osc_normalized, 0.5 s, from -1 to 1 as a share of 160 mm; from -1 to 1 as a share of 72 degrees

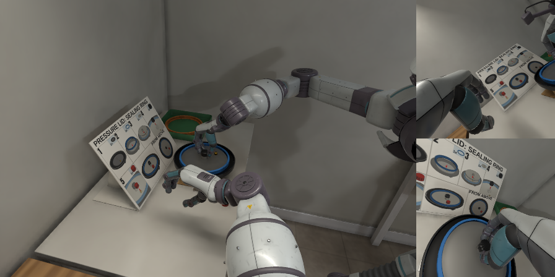R 751 -212 107, 1 1 -100, 88 -48 0, 23, tips 18 35 153, 34 79 155, 9 78 154. L 723 127 167, 54 -7 -84, -82 17 -55, 44, tips 21 -26 153, 33 -90 155, 9 -91 154. Camera 485 671 730, 24 -82 -52, -95 -30 5

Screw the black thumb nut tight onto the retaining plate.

[-0.001, 0.009, -0.003, -0.004, 0.001, 0.052, 0.56, -0.058, -0.150, 0.044, 0.013, 0.075, 0.020, 0.001, 0.076, 0.028, -0.306, -0.458, -0.085, 0.037, 0.040, -0.136, 0.25, 0.000, 0.000, 0.000, 0.000, 0.000, 0.000, 0.000, 0.000, 0.000]
